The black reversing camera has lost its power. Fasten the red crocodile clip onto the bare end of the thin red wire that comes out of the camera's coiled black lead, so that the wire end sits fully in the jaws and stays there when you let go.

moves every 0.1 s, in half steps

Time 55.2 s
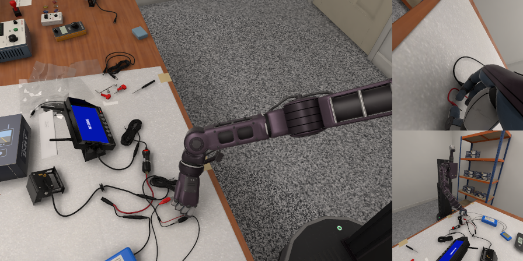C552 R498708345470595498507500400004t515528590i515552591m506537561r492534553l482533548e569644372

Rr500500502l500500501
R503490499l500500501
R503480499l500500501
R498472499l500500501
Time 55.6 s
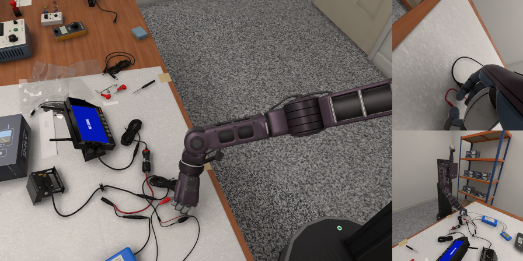C552 R498707344470595498507500400005t515527591i515552591m506537562r492534555l482533549e570645373

R494470500t500497500i500502500
R484474496i500503500
R478482496
R482488496
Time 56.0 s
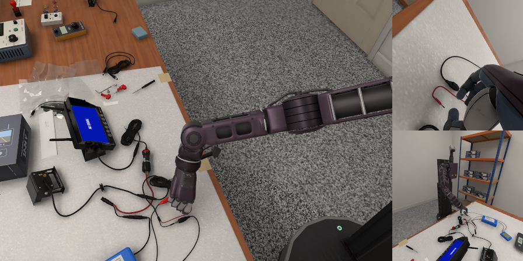C552 R496703345470595498507500400008t515524591i515554592m506537563r492534555l482533549e567642372

Rt500499500
hold
hold
hold
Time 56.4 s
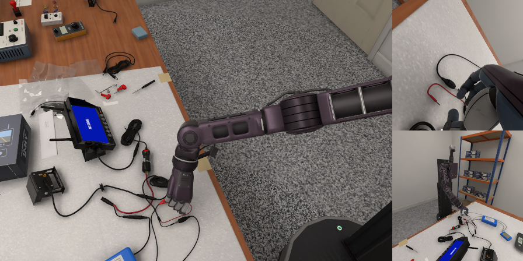C552 R494702344470595498507500400010t515523591i515555592m506537563r492534555l482533550e566640370

R501502498490530498500
R499504496480562497500
R501504498472582496500
R501502496471584498500
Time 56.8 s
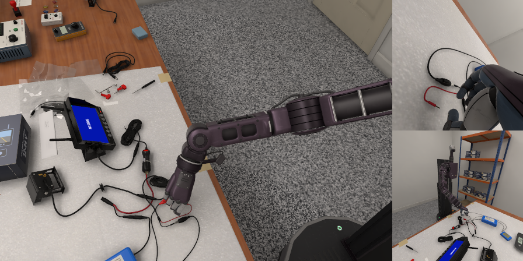C552 R493703344471596498483493402010t515523591i515555592m506537563r492534555l482533550e573649376

R501502496471584498500
R500504494473578499500
R499500496481552500500
hold
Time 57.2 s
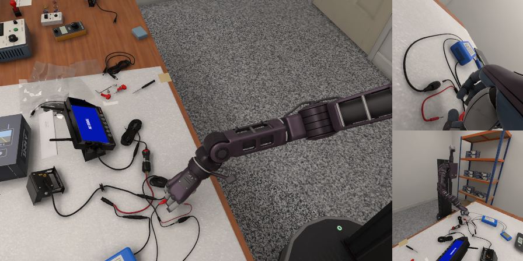C552 R493703343471596496434477429010t515523591i515555592m506537563r492534555l482533550e583658379

hold
R503500499500500500500
hold
hold
R485498507507514492500
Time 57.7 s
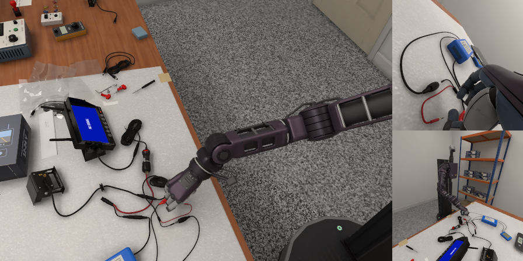C552 R493703343471596496432476430010t515523591i515555592m506537563r492534555l482533550e584658379

R465498515512528483500
R452496521516538478500
R453496519516536478500
R470496513512524485500
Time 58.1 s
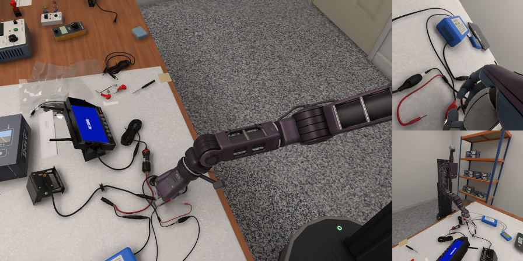C552 R487703347481598507419489442010t515523591i515555592m506537563r492534555l482533550e576653372

R488496504506512494500
hold
hold
hold
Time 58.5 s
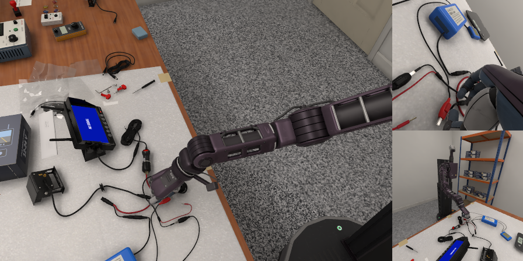C552 R484703348487598512414495449010t515523591i515555592m506537563r492534555l482533550e573651370

R504506501500498500500
R504514501
R504516501
R503512499
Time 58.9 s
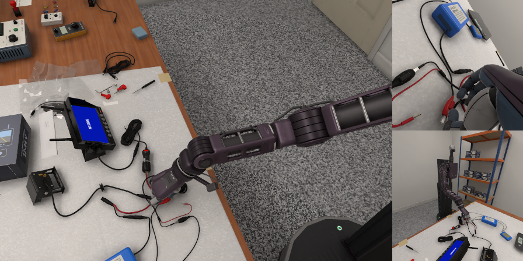C552 R484705348487598512415495448010t515523591i515555592m506537563r492534555l482533550e573651369

hold
hold
hold
Rt500505500i500495500
hold
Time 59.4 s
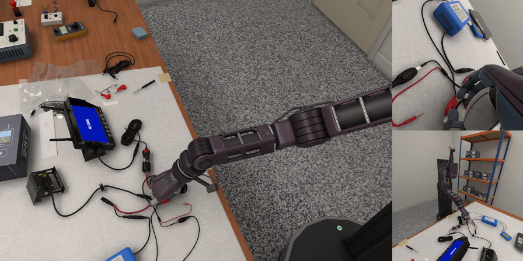C552 R484706348487598512415495448009t515524591i515554592m506537563r492534555l482533550e573651369

Ri500495500
Ri501495500
Rt500501500i501495500
Rt500497499i500499499
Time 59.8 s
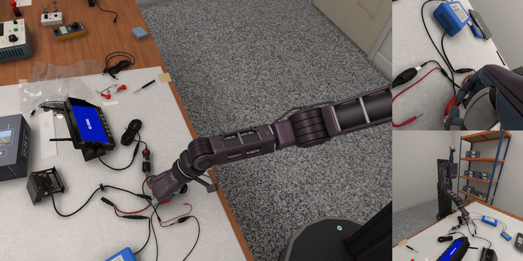C552 R484706348487598512415495448003t515528591i515549592m506537563r492534555l482533550e573651369

Rt500501498i500498498m500500498r500500499l501500499
Rm500500497r500500497l501500498
Rt500503499i500497499
Rm500500497l500500498
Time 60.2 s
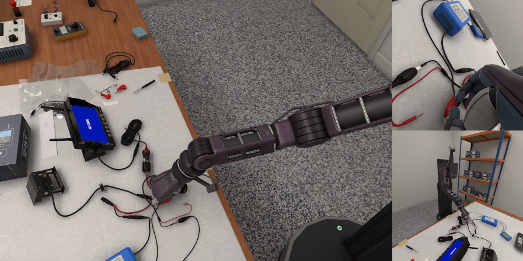C552 R484706348487598512415495448003t514527590i515548591m506537560r492534553l483533548e573651369

Rm500500497r499500498l500500498
Ri501496499r499500498
Rm500500498
Rt501503499m500500498r500501498l500501499
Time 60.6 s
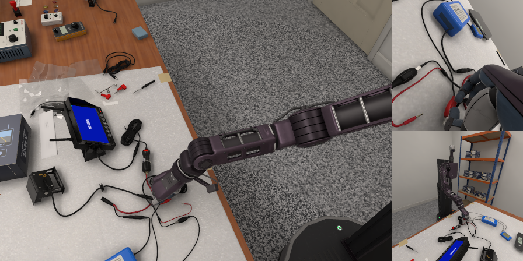C552 R484706348487598512415495448003t514526590i516548592m506537557r491534551l482533546e573651369

R508500496502504501500
R515500493500510500500
R520500490500514500500
R522500491500514500500
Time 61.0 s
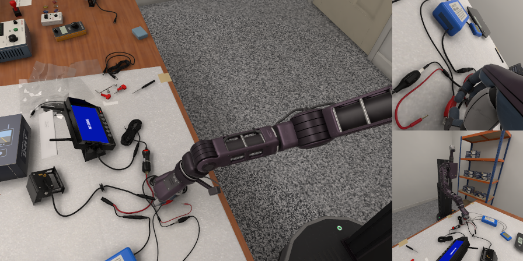C552 R486706348487598513412495452003t515526590i516547592m506537556r492535550l482534545e575653369

R520500490500514500500
R520500492500512500500
R515500493500508500500
R510500495
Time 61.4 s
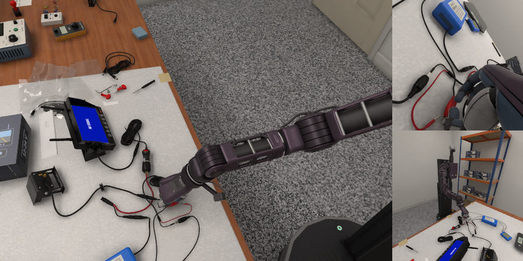C552 R490706346488598514409495459003t515526590i516547592m506537556r492535550l482534545e579656370

R508500495
R508500496
hold
hold
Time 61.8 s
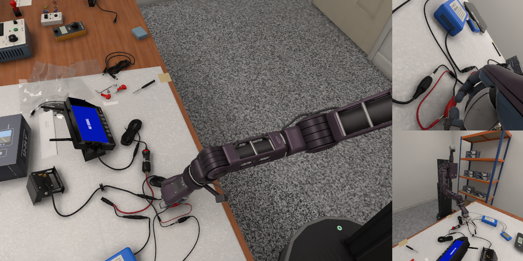C552 R491706346488598514409495460003t515526590i516547592m506537556r492535550l482534545e580657370

hold
Rt500503499i500498499
Rt500501500i500499500
Rt500499500i500501500
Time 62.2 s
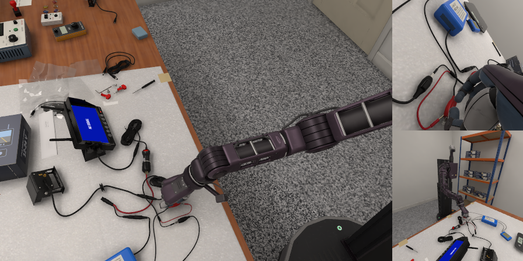C552 R491706346488598514409495460003t515526590i516548592m506537556r492535550l482534545e580657370

Rt500496500i500503500
Rt500495500i500504500
Rt500498500i500504500
Ri499504500m500500502r500500501l500500501
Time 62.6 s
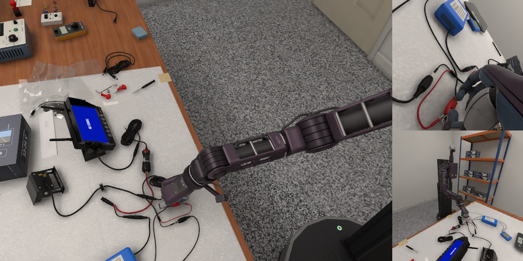C552 R491706346489598514409495460009t515522590i516551592m506537556r492535550l482534545e580657370

Rt500502500m500500504r500499503
R501496498i499502500m500500505r500499504l500500502
R501488498m500500504r500499504
R503480499499496502500t500501500i500499500m499500503r500500503l501499504
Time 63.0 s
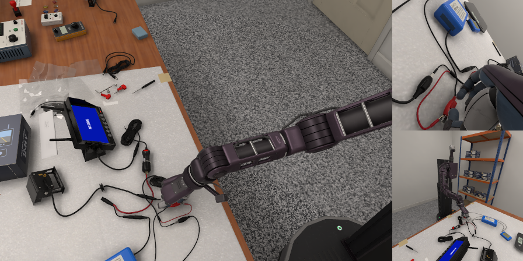C552 R491706346488598514409495460008t515524590i515554592m506537560r492534553l482534547e580657370

R508482503490472511500t500503499i500497499m499500501r500500501l501499502
R512490509481448518500t500503500i500497500m500500501r500500501l501499502
R511500510479444522500t500502499i500498499
R509504512482452519500t500502500i500499500m500500501l500500501
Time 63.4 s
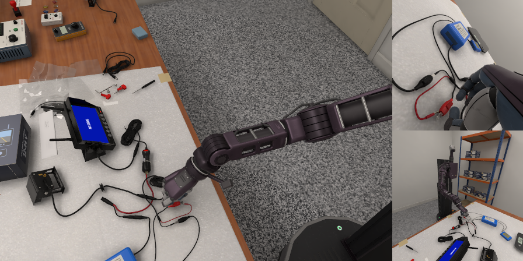C552 R492704346480598503420485442005t515527590i515552591m505536562r492534555l482533549e582657378

R508510507484460515500t500500499i500498499m499500500l499500500
R506508506486464514500t500500501i500500501m500500501l500500501
R503504503490478511500t500501500i500498500m500500499l500500499
Rt500499501i500500501m500500501l501500500
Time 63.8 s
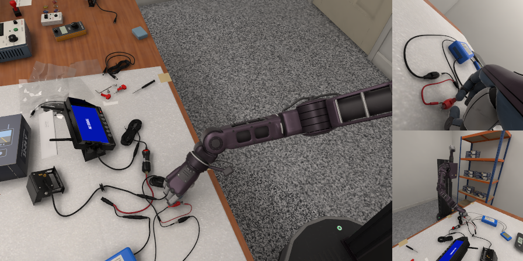C552 R492705347470594486441470425003t515528590i515551592m505536562r492534555l482533550e581655381

Rt500500501
Rt499500501i500501500m500500501
hold
R501502498
R501506498
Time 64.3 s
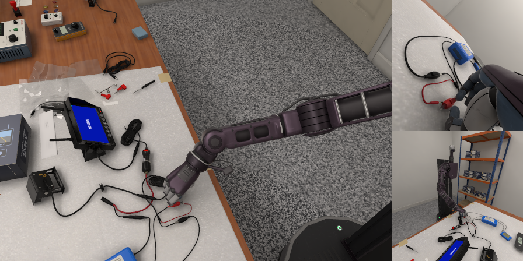C552 R492705347470594485441469425003t515528591i515551592m505536563r492534555l482533550e581655380

R501508498
R503510499
R501508498t500499500
R503510499
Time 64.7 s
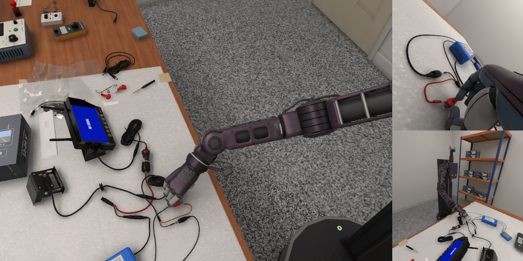C552 R492706347469594485441469425003t515528591i515551591m505536563r492534555l482533550e581655379

R503510499
R503512499
R503512499i500499502
R503512499
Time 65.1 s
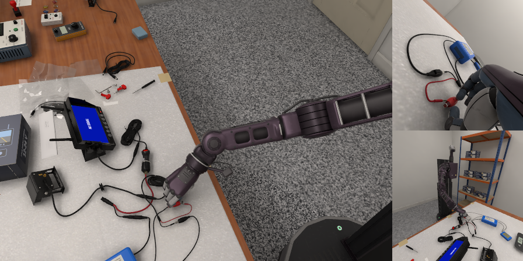C552 R492707347469594485441469425004t515528591i515552591m505536563r492534555l482533550e580655379

hold
hold
R504512499t500500499
hold
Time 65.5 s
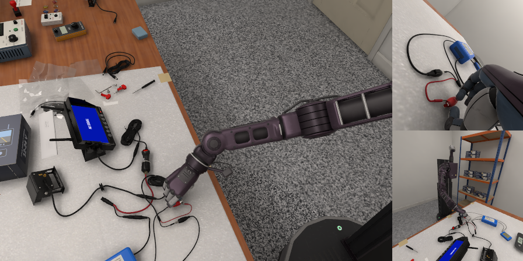C552 R492707347469594485441468425004t515528591i515552591m505536563r492534555l482533550e580655379

R504514499i499499502
hold
hold
R504514499503506497500t500500501
R505514498503514497500
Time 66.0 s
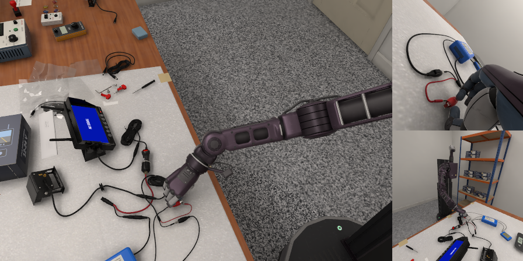C552 R492707347469594486439469427004t515528590i515552591m505536563r492534555l482533550e580655379

R508514496503520499500i500499503
R508514496501522498500
R508514495501522498500
R506516494501520498500
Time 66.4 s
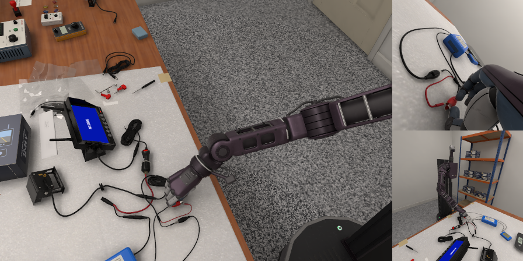C552 R492707347467594489431469435004t514527591i515552592m505536563r492534555l482533550e584658380

R507516492501520498500
R507516492501518498500i499499502
R506514494503514499500t501501499
hold
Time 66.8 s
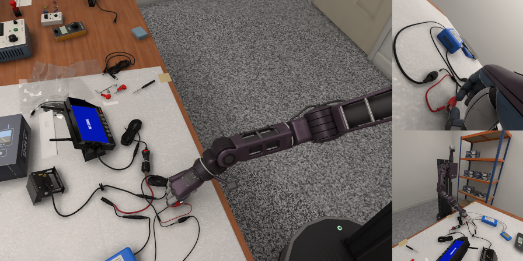C552 R493707347466594494423468444004t514527591i515551592m505536563r492534555l482533550e587661379

hold
hold
R505516493501506496500
R505516491501512496500
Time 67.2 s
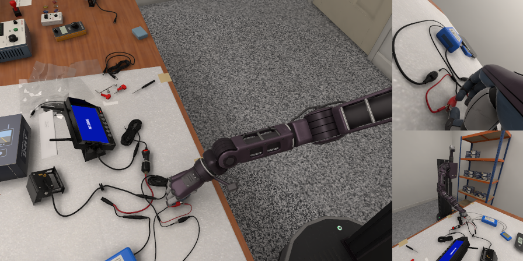C552 R493707347466594495422468446004t514527591i515551592m505536563r492534555l482533550e588661379

R505516491501512496500t502502500
hold
Rt502503499
hold
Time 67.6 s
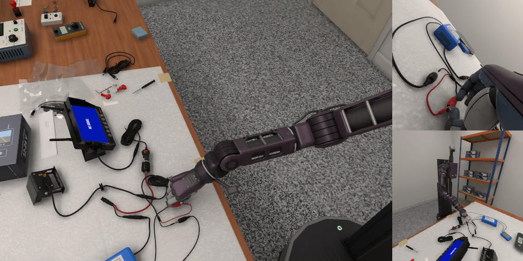C552 R493707346466594496420469450004t514527591i515551592m505536563r492534555l482533550e589662377

hold
hold
R505516493501508498500t502504499
R505516491501514498500
R505516491501512498500
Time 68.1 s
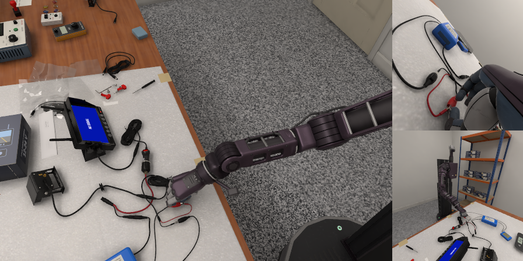C552 R493707346465594497418468453004t514527591i515551592m505536563r492534555l482533550e590664375

hold
R503516497503502497500t502504498i500499501
hold
hold
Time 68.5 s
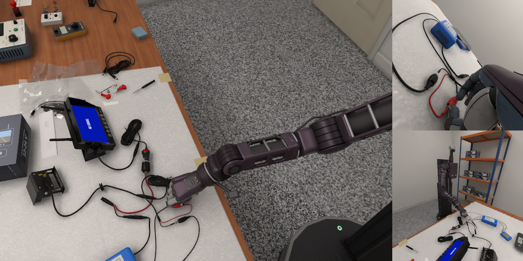C552 R493707346465594498416468455004t515527591i515552592m505536563r492534555l482533550e591665374

Ri500498501
R503512497
R501510496
R501506498501500498500i500497501
R501502498t501503499
R502496501
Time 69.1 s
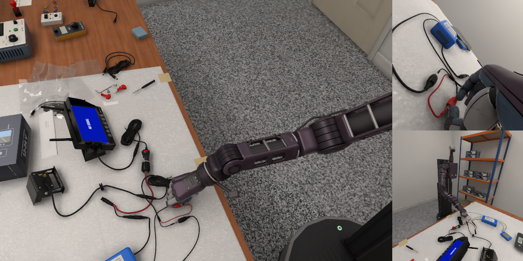C552 R493707346466594498416469455004t515528591i515552592m505536563r492534555l482533550e591665374

R501488503
R506470502t500497499i499504500
R516448497t499493500i499506499
R527436497t498487501i499511499
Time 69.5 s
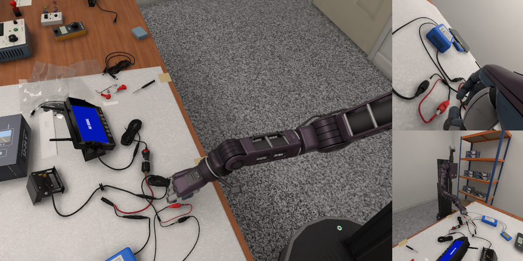C552 R495700346466594499416469455008t515525590i514555592m505536563r492534555l482533550e592665375

R533440497t498488500i499512499
R533444501t498490501
R533448501
R527458501
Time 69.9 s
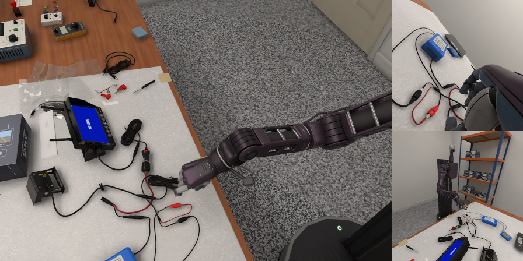C552 R500691346466594499416469455024t513514591i514565591m505536563r492534555l482533550e597667379

R515476499t500499500
hold
hold
hold
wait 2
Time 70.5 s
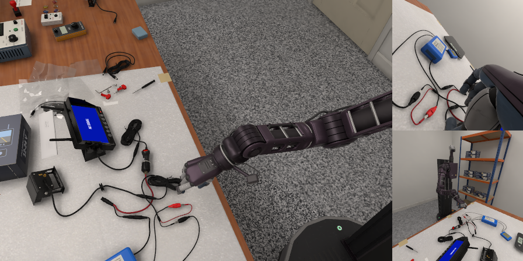C552 R502688346466594499416469455025t513513591i513566591m505536563r492534555l482533550e598667380

hold
hold
hold
hold
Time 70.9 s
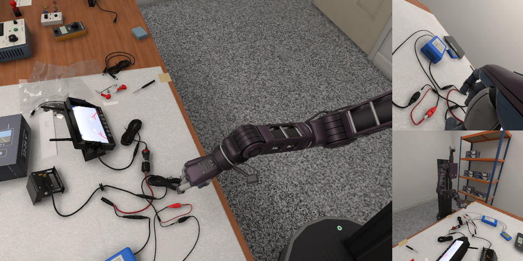C552 R502688346466594499416469455025t513513591i513566591m505536563r492534555l482533550e597667380

hold
hold
hold
hold
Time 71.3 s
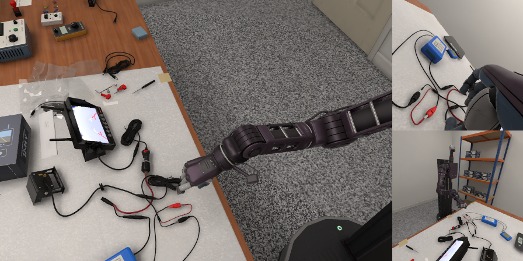C552 R502688346466594499416469455025t513513591i513566591m505536563r492534555l482533550e597667380

hold
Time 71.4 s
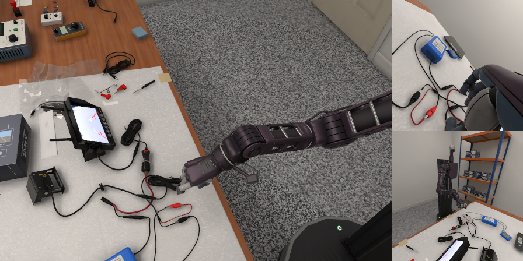C552 R502688346466594499416469455025t513513591i513566591m505536563r492534555l482533550e597667380

hold
hold
hold
hold
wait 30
done
